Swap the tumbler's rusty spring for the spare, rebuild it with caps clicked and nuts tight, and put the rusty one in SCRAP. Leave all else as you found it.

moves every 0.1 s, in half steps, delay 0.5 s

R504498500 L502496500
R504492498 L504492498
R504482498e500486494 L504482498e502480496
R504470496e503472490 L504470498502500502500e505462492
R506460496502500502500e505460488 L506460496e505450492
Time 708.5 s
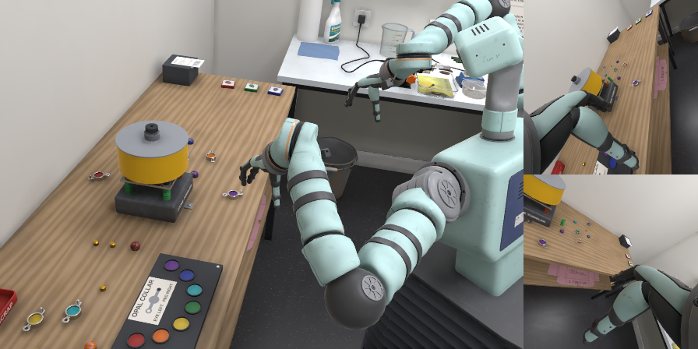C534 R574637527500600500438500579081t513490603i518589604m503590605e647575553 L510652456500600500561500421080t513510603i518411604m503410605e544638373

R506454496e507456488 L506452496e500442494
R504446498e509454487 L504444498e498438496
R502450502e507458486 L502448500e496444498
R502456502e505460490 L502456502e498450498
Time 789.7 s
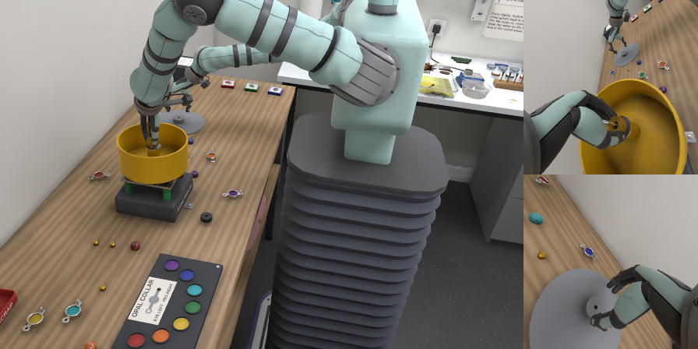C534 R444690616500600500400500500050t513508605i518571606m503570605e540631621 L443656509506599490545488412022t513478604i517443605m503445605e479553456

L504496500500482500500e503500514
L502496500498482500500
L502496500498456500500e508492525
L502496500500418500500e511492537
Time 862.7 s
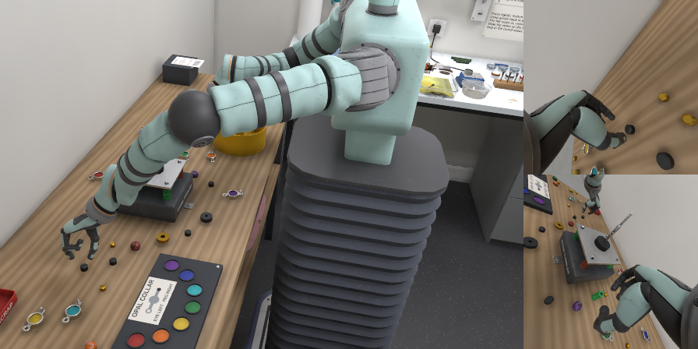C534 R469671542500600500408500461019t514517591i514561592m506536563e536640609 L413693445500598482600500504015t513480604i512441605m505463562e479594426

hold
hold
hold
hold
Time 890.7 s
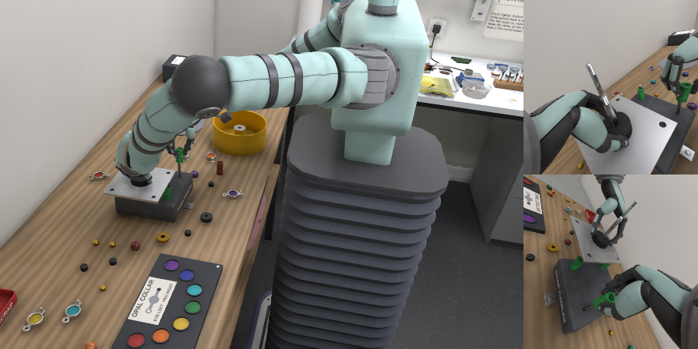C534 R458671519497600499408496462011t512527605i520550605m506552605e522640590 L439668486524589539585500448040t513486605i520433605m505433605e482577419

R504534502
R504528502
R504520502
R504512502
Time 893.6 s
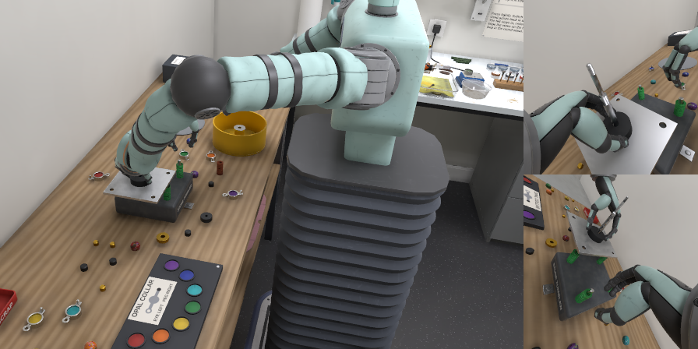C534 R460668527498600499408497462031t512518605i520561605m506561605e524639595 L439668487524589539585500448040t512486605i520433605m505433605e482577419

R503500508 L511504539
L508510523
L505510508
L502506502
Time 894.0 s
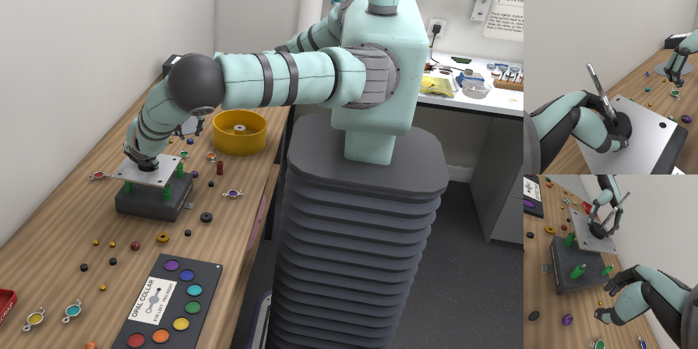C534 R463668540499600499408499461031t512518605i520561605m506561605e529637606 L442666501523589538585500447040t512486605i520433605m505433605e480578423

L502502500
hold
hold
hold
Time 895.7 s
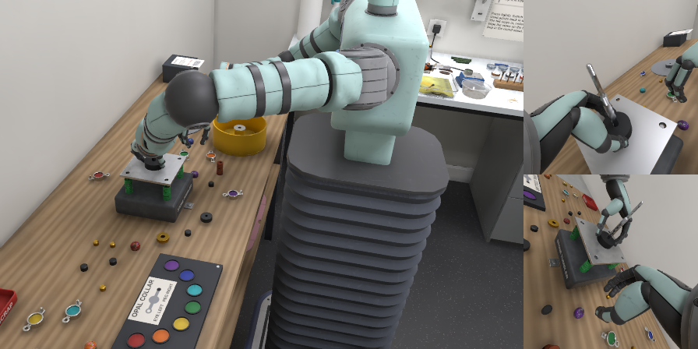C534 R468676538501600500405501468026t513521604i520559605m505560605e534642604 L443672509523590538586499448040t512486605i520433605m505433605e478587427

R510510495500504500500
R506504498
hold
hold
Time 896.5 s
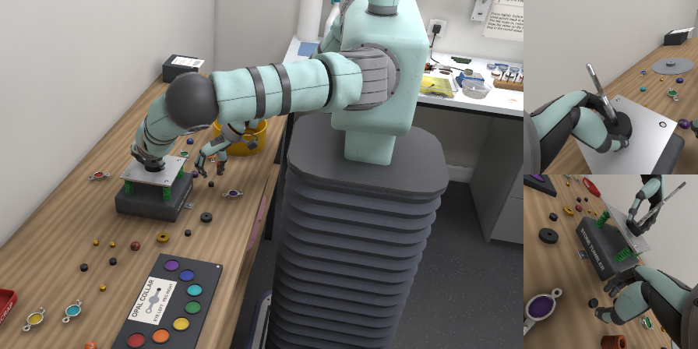C534 R479693530500600500402500480027t513519604i520559605m505559605e545653596 L443673508523590538586499449040t513487605i520433605m505433605e478588428

L504498500
L504502500
L502504500
L502502502
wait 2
R504512500 L504496500t503474493i498513498m500513497
R504526498 Lt501491499i499505500m500505499
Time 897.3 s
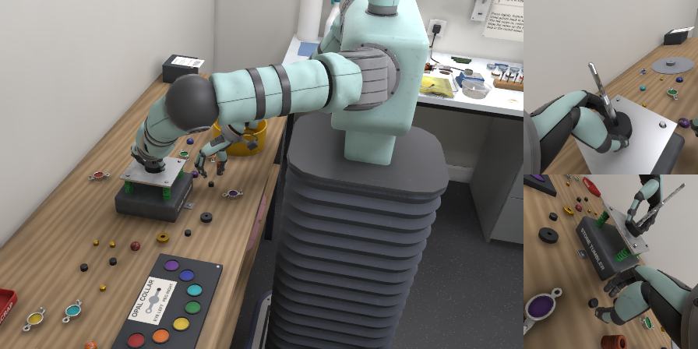C534 R479693530500600500402500480027t513519604i520559605m505559605e545653596 L443674508523590538586499449040t513486605i520433605m506433605e478589428

R504526498 Lt500501500i500499500m500499500
R502520500 Lt500501500m500499500
R502514500 Lt500501500i500498500m500498500
R502510500 Lt500502500i500498500m500498500
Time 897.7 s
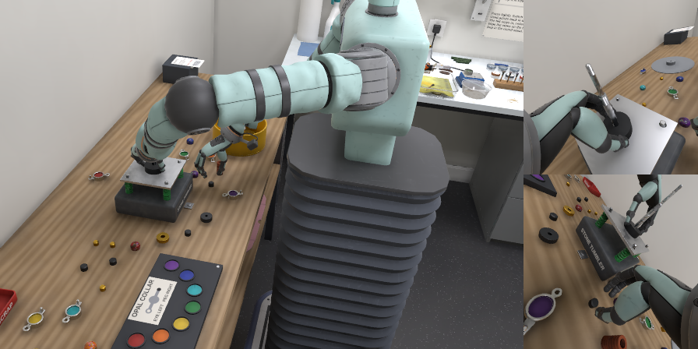C534 R479693530500600500402500480027t513519604i520559605m505559605e545653596 L443674509523590538586499449040t513487605i520433605m506433605e478590428

Lt501506500i500495500m500495500
Lt501511500i500490500m500490500
R502498500t500502500i500497500m500497500 Lt500512500i500487500m500488500
Rt500505500i500495500m500495500 Li500492500m500493500
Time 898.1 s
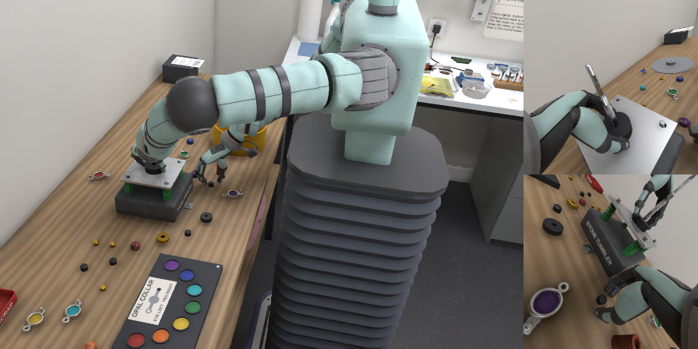C534 R479699530500600500402500480027t513519604i520559605m505559605e546653595 L443674509523590538586499449045t512489605i520431605m505431606e478590428

Ri500495500m500495500 Lt500503500i500499500
Rt500504500i500495500m500495500
Rt500504500i500495500m500495500
Ri500495500m500495500
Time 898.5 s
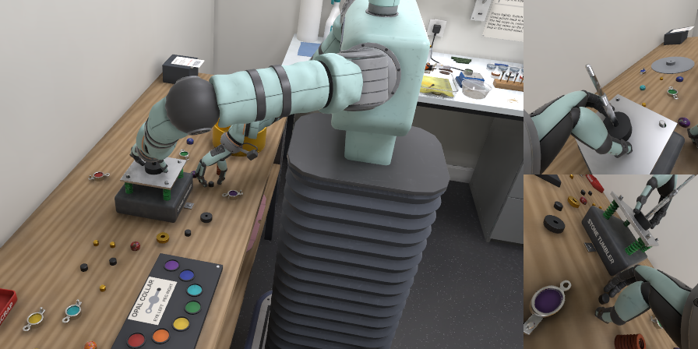C534 R479701530500600500402500480027t513519604i520559605m505559605e546654595 L443674509523590538586499449061t513497605i520423606m506424606e478590428

Rt500504500i500494500m500495500
Rt500499500i500499500m500495500
hold
Rt500505499i499496499m500499499
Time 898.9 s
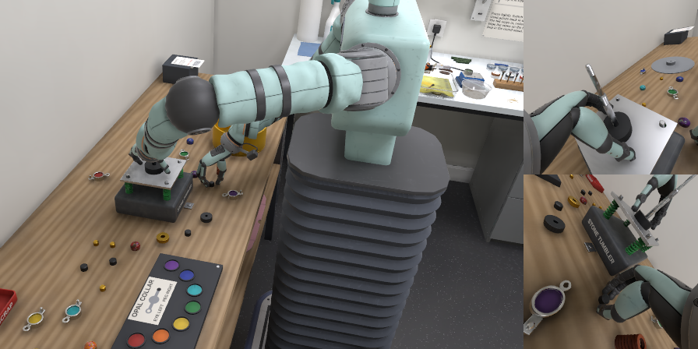C534 R479701530500600500402500480016t513524604i520553605m505553605e546654595 L443674509523590538586499449070t513502605i520419606m506419606e478590428

Rt501511497i499494498m500498498
Rt501509498i499496499m500499499
Rt501508498i499496499m500498499 L502494500
Rt501508498m499497499 L502480500
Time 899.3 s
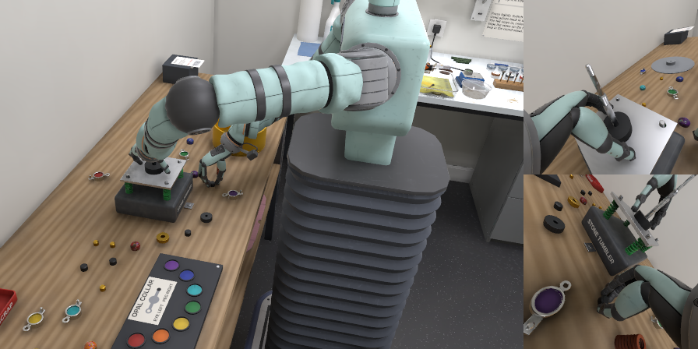C534 R479701530500600500402500480011t513525605i520550606m506548606e546654595 L443674509523590538586499449070t513502605i520419606m506419606e478590428

Ri499495498 L502466502
Rt501509498 L502464500
L502468500e497464508
L504474502
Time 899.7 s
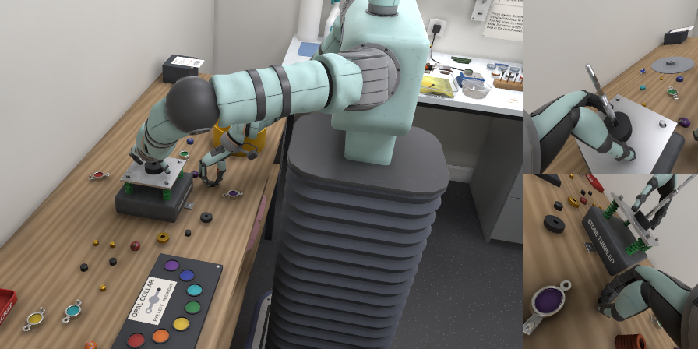C534 R479701530500600500402500480009t513526604i520549606m506548605e546654595 L443674509523590538586499449070t513502605i520419606m506419606e478590428

Rt501509497 L504482500
Ri499494498m500497498
L502496500
hold
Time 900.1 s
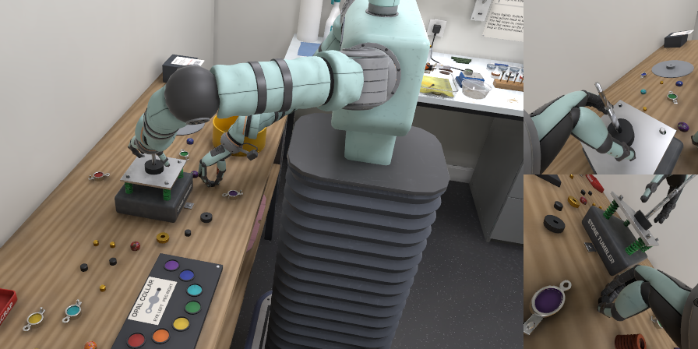C534 R479701530500600500402500480009t513527604i520549606m505548605e546654595 L443668508523590538586500449070t513502605i520419606m506419606e478585427

Rt500509497
hold
Rt501510497
hold
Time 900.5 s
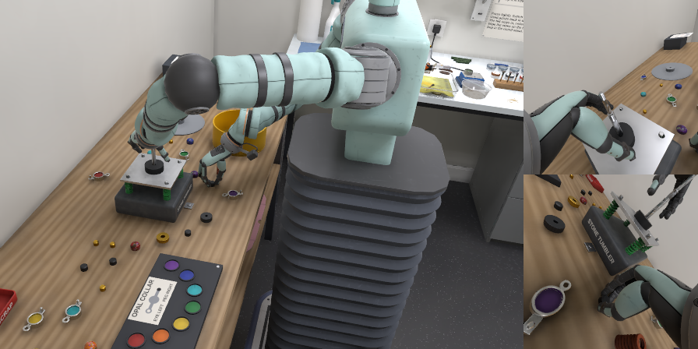C534 R479701530500600500402500480009t513527604i520549606m505548605e546654595 L443665509523590538586499449070t513502605i520419606m506419606e478580428

Ri499493498
Rm500496499
hold
hold
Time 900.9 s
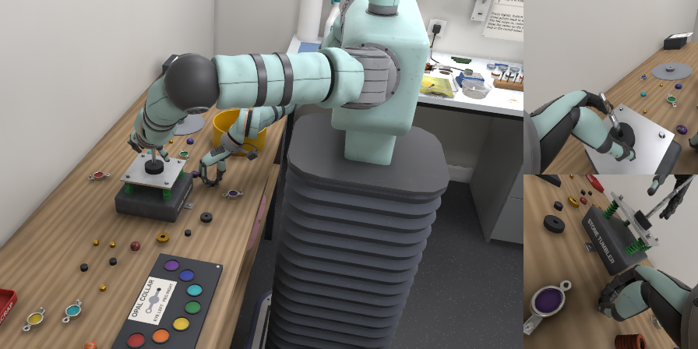C534 R479701530500600500402500480008t512527604i520549606m505548605e546654595 L443665509523590538586499449070t513502605i520419606m506419606e478580428

hold
hold
R500498498
hold
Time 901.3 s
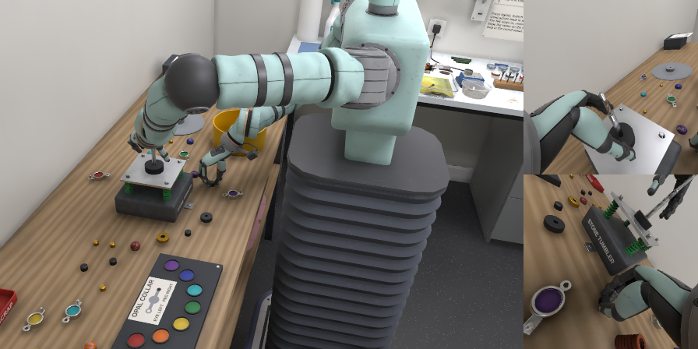C534 R479701530500600500402500480008t512527604i521548606m505548605e546654595 L443665509523590538586499449070t513502605i520419606m506419606e478580428

R502498500
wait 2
R502486500 L499496486487500509500
R502472500e491494507 L498494470475502516500
R502454500500498500500 L497494464469500518500
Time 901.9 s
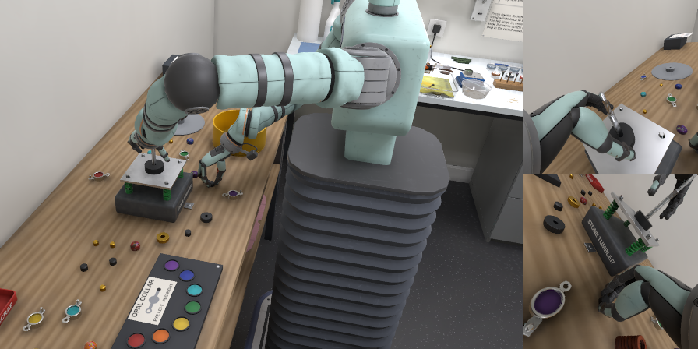C534 R479701529500600500402500480008t512527604i521548606m505547605e546654595 L443665509523590538586499449070t513502605i520419606m506419606e478580428

R498434500500496500500 L497496464468500520500
R484420501500494500500 L499496466470500520500
R468412498500492500500 L498496470473500516500
R448418494500490500500e438466495 L498498478479500512500
R430430491500490500500 L499498486485500509500
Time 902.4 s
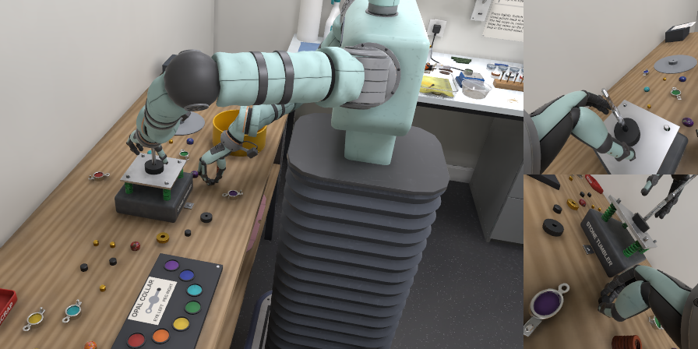C534 R479698529500600500402500480008t512527604i521548606m505547605e545653595 L443665505518594529586500448070t513502605i520419606m506419606e478578428

R419444490500490500500 L501498492
R411458489500490500500
R407472489500490502500t503510497i498493497 L502496500498500500500
R407484489500490502500
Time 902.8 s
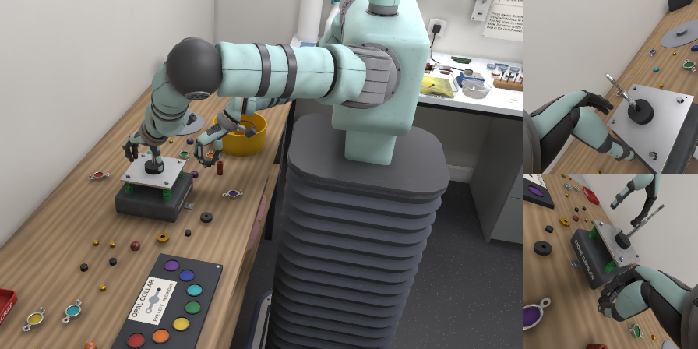C534 R475682529500600500403500476008t512527604i521548606m505547605e539650596 L441665496504600507586500448070t513502605i520419606m506419606e478573428

R416494492500490502500
R430504495498492502500
R450510496498496502500
R470514498500496502500
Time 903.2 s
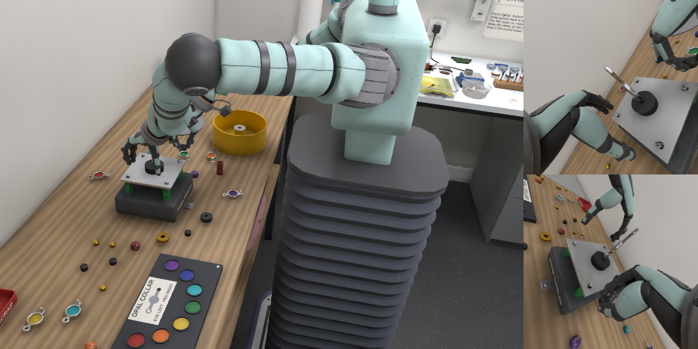C534 R457670527501600500405501468008t512527604i521548606m505547605e524641592 L440665494500600501586500448070t513502605i520419606m506419606e478572429

R486514499 L504496500
R498512500
R504506502
Rt501511497
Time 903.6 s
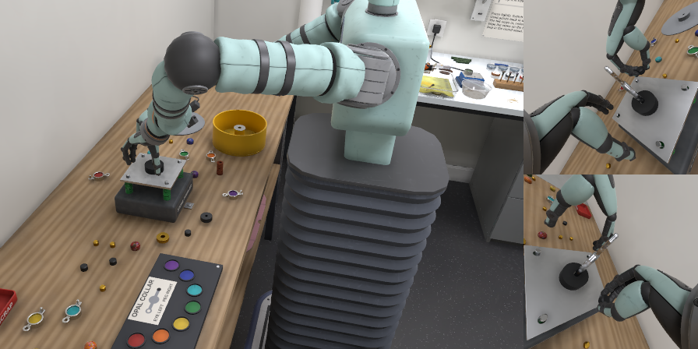C534 R438668525501600500408501461008t513527604i520548605m505547605e513632584 L440665494500600500586500448070t513502605i520419606m506419606e478572429

R502498502
hold
R502498500 L500500498t500499500i500501500m500502500
R502504498 L497510482500504500500t500493500i500507500m500507500
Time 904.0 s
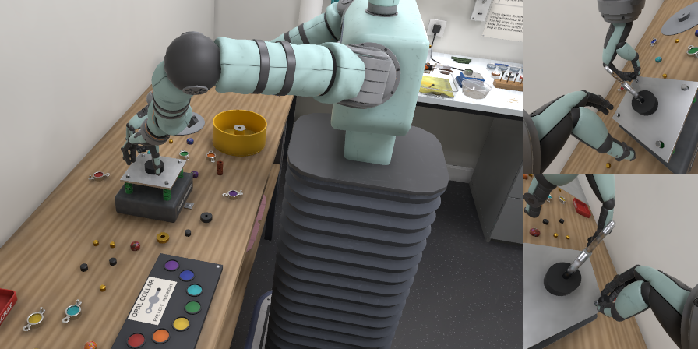C534 R433672524501600500409501460008t513527604i520548605m505547605e511630581 L440665494500600500586500448070t513502605i520419606m506419606e478572429

R502508498 L493520461500508500500t500490500i500511500m500511500
R502508500 L486534443500514502500t500491499i500510499m500511499
R502508500 L481544426500516502500t500491499i500510499m500512499
L480548418500518500500t500490500i500511500m500512500
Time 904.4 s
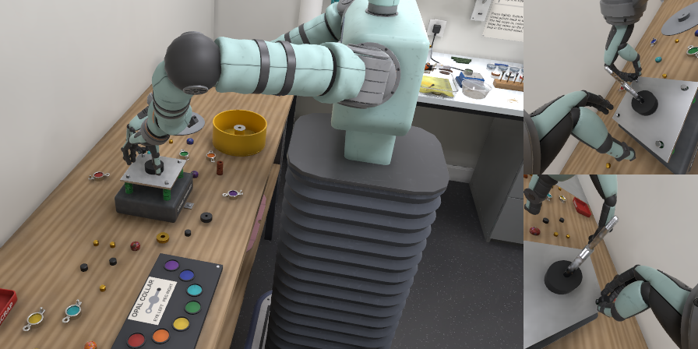C534 R433672524500600500409500460008t513527604i520548605m505547605e511630581 L440665494500600500586500448070t513502605i520419606m506419606e478572429

L480550416500518500500t500490500i500505500m500505500
R504496502 L480550416500518500500t500497500i500504500m500504500
L480548418500518500500t500497500i500503500
L481542426500516500500t500499500i500501500
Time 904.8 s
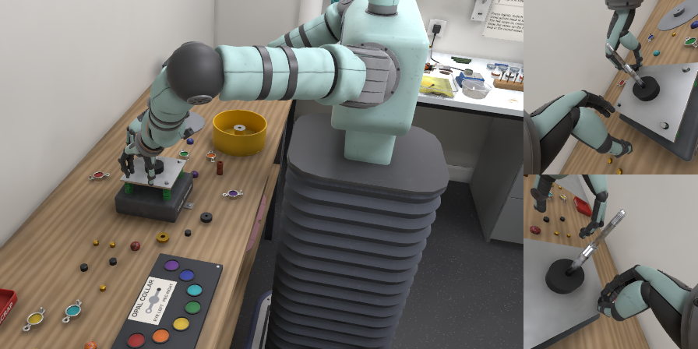C534 R433674524500600500409500460008t513527604i520548605m505547605e511631581 L438670486500600500582500443051t513493605i520430605m506429606e480575424

L484536439500514502500t500494499i500503500m500503499
L489526455500510502500t500499500i501500500m500501500
L494516469500506500500t500496500i500502500m500502500
L497508482500504500500t500501500i500500501m500499500
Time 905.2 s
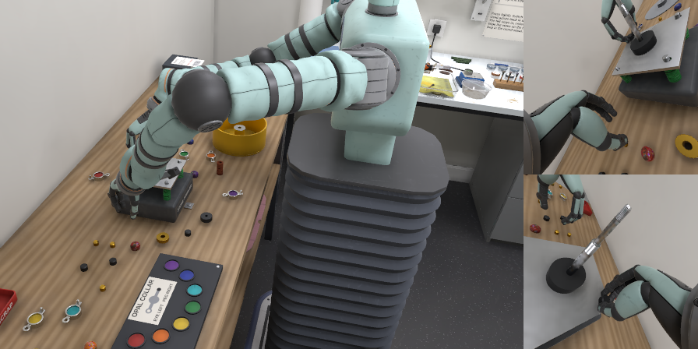C534 R433675524500600500409500460008t513527604i520548605m505547605e512631581 L433682467500600500573500432032t513483605i520438605m506439605e483583417

L499504490i500500501m500499500
L500500496i500499500
Rt500510497i498492497m500497498 Li500500499
hold
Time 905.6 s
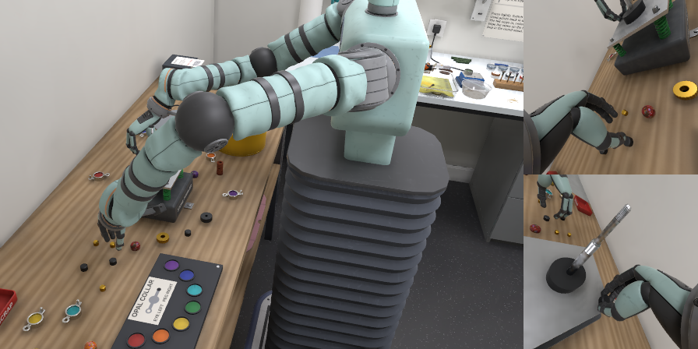C534 R433675524500600500409500460008t513527604i520548605m505547605e512631581 L429691453500600500566500425026t513480604i520441605m506442605e484590415

hold
hold
hold
hold
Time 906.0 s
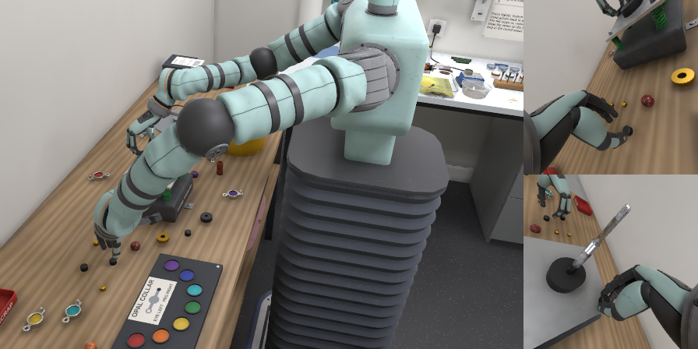C534 R433675524500600500409500460008t513527604i520548605m505547605e512631581 L428693450500600501564500423027t513481604i520441606m506441605e484592415

hold
hold
R504496502
Rt503510497
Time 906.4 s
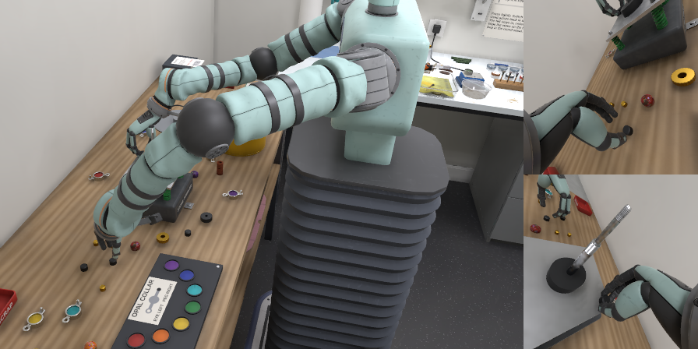C534 R433675524500600500409500460008t511527604i520548605m505548605e512631581 L428693450500600501564500423027t513481604i520441605m506441605e484592415

L504496500
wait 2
Rt501508498i499494498m500498499 L504512500
Rt500503500i500498500m500499500 L506526500
Rt500499500i500501500m500501500 L506526500
Rt500499500m500501500 L504520500
Rt500498499i499501499m500502499 L504512502
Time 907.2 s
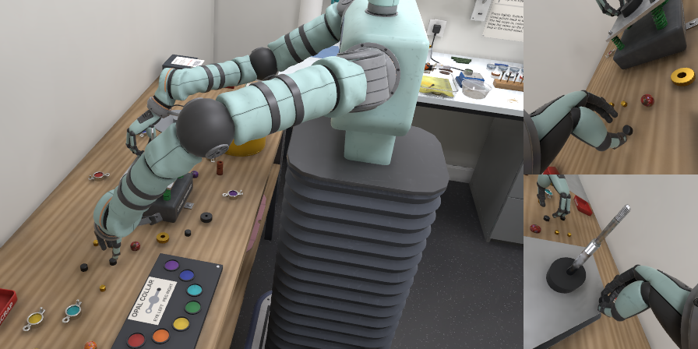C534 R433675524500600500409500460008t512527604i520548605m505548605e512631581 L428693450500600501564500423027t513481604i520441605m506441605e484592415

R504496502t500497500i500502500m500502500 L504508502t500498500i500502500m500502500
R504486502t500494500i500507500m500507500 Lt500496500i500504500m500504500
R502474502t501496500i500508499m500509500 Lm500504500
R494474500i500505499m500506500 Lt500496500i500504500m500504500
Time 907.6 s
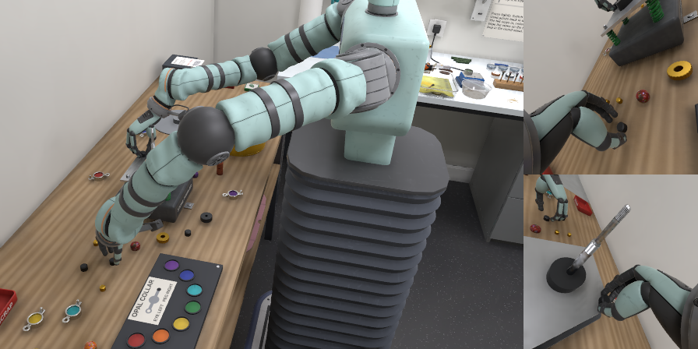C534 R433675524500600500409500460010t512527605i520550606m505549605e512631581 L429698450500600500564500423027t513481604i520441605m506441605e484596415

R488482495i500502500 Lt500497500i500504500m500504500
R482490493 Lt500497500i500504500m500504500
R480496495 Lt500497500i500504500m500505500
R488504497i500499500 Lt499497500i500504500m500505500
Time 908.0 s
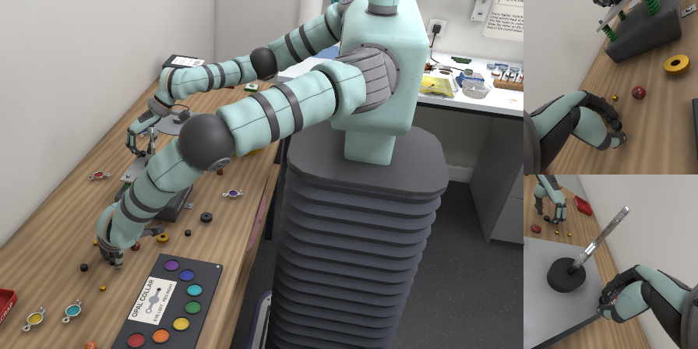C534 R434674524500600500409500460017t512523604i520553606m505552605e512631581 L429701450500600501564500423024t513480604i520443605m506443605e484599416

R498510500 Lt499496500i500504500m500505500
R502512502 Lt499501500i500505500m500499500
R502514502 Lt500498499i500501499m500501499
R504522502 Lt501493498i499501499m500503498
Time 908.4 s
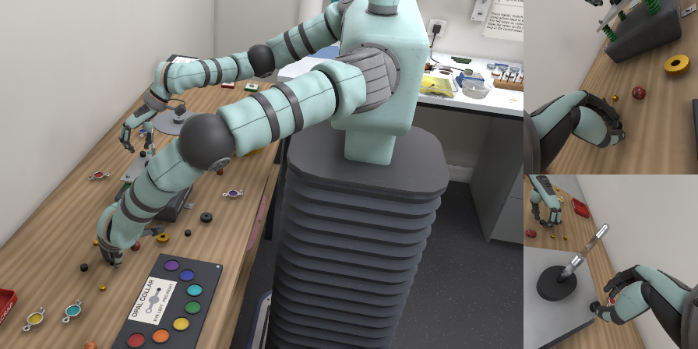C534 R430671523500600500409500460025t513521604i520558605m505558605e509628579 L429701450500600500564500423015t513475604i520448605m506448605e484599416

R504528504t500500501 Lt501489497i499502499m499505498
R502528502 Lt501492498m499504499
hold
R498528504
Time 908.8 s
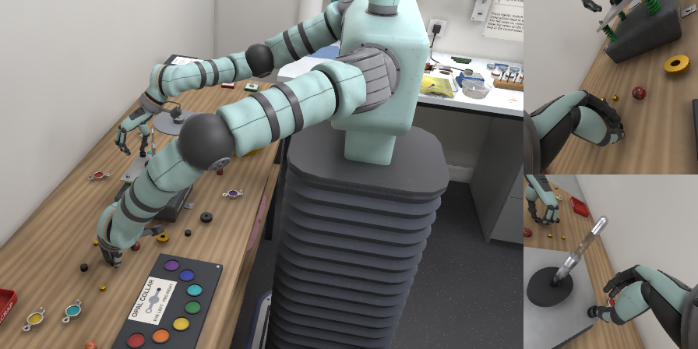C534 R429672522500600500409500460024t513521604i520558605m505558605e508627577 L429701450500600500564500424011t513475605i520451606m506451606e484599416

R498524504t502499502
R500512504t502500502 Li499504498
R502496506 Lt500492498m500504498
R502480506
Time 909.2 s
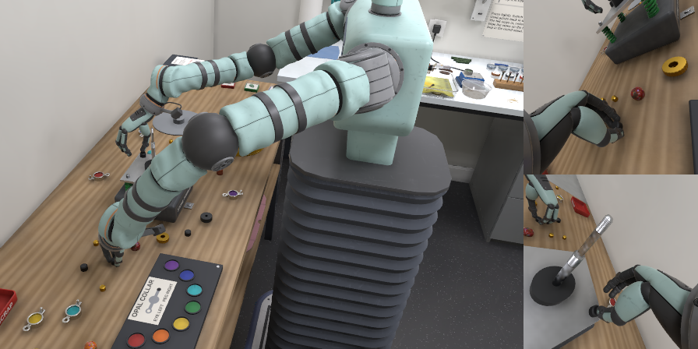C534 R429673522501600500409501459024t512521603i520557605m505558605e508627576 L430700450500600501564501424009t513473604i520451605m505451605e484599417

R504464502
R506458500t500500499 Lt500490497i499504499m500504498
R504462500
R504476502
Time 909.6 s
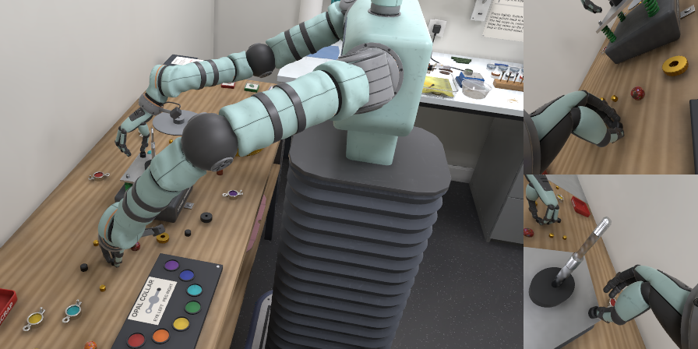C534 R429672522501600500409501459025t512521605i520557605m505558605e508627576 L429701450500600501564500424009t513473604i520451605m505451605e484600417

Lm500505498
hold
hold
L502486500
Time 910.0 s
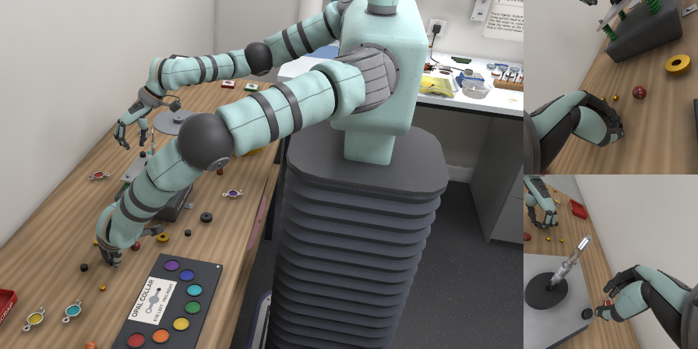C534 R428667522500600500409500460024t513521605i520557605m505558605e508626578 L429701450500600500564500424009t513473604i520451605m505452605e484599416

L504472500
L504456502
L503444510
L502438530
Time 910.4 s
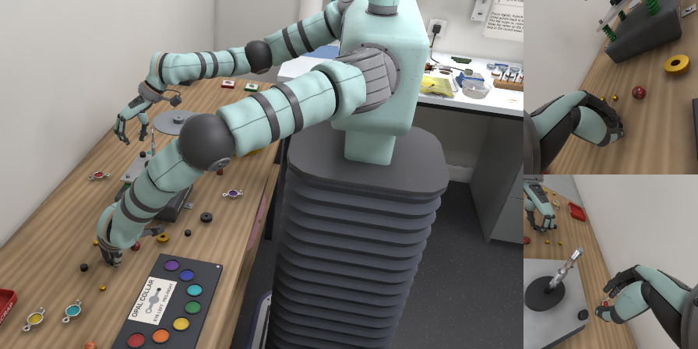C534 R429664522500600500409500460024t513521604i520557605m505558605e507625578 L429701450500600500564500424009t513473604i520451605m505452605e484599416

L502436554500498500500
L501438572498496500500
L502444586
L503452592500496500500
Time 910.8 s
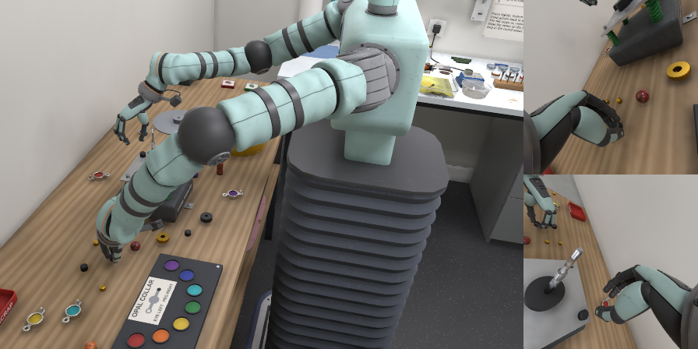C534 R429664522500600500409500460025t513521604i520557605m505558605e507626578 L429696450500600501564500423009t513473604i520451605m505452605e484594415

L503458592
L501462594502498498500
L501466594500496498500
L504474587500496500500
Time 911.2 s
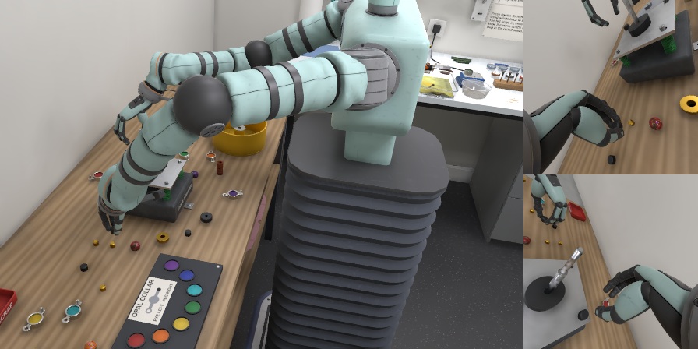C534 R429664522500600500409500460025t513521604i520557605m505558605e507625578 L429682460500600500566500425009t513473604i520451605m505452605e482582418

L505484575
L502494554
L501500536
L503506518500498502500
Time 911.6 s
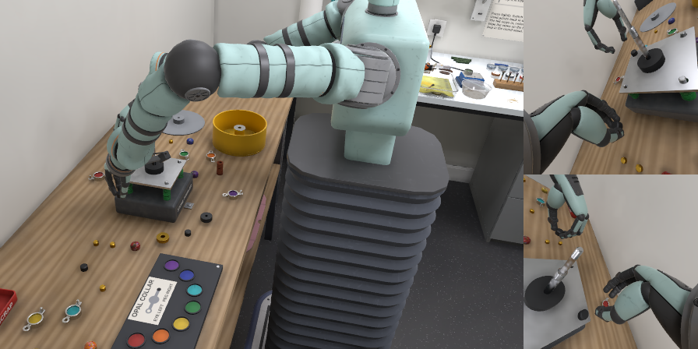C534 R429664522500600500409500460025t513521604i520557605m505558605e507625578 L429673481500600500567500426009t513473604i520451605m505452605e478574430

L504510506
hold
Lt499491498
hold
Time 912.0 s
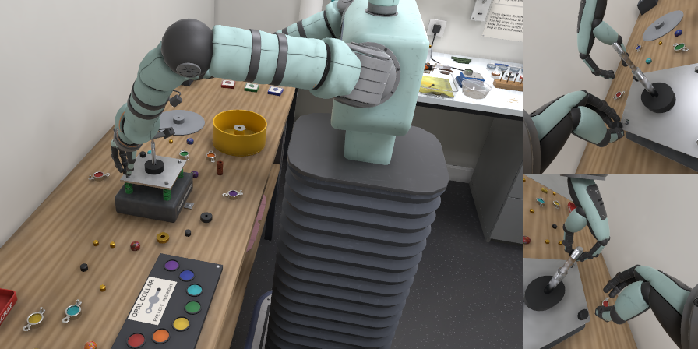C534 R429664522500600500409500460025t513521604i520557605m505558605e507625578 L429670497501600500569500427009t513473604i520451605m505452605e475571443

hold
L504504502
L504510502
L504512502
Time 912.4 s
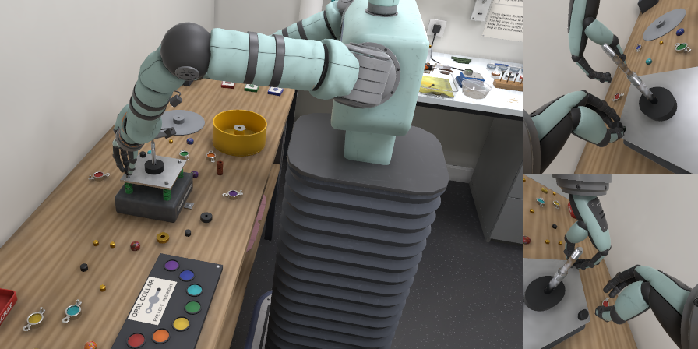C534 R429664522500600500409500460025t513521604i520557605m505558605e507626578 L429672499500600500569500428009t513473604i520451605m505452605e474573444

L504508502
hold
Lt501494498i500502499m500504498
L504498500
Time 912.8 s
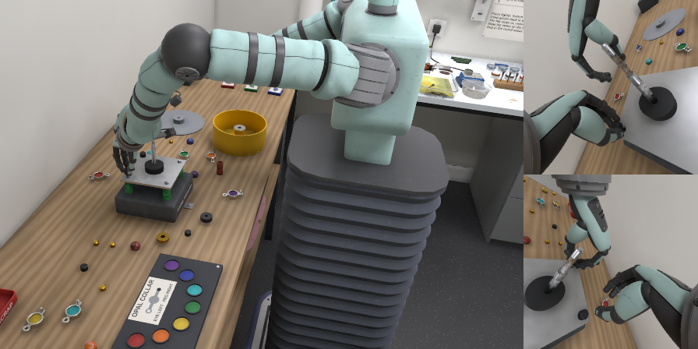C534 R429664522500600500409500460025t513521604i520557605m505558605e507625578 L429673499500600500569500428009t512473604i520451605m505452605e474574444

hold
Lt501495499m500503499
Lt500498500i500501500m500501500
Lt500501500i500499500m500499500
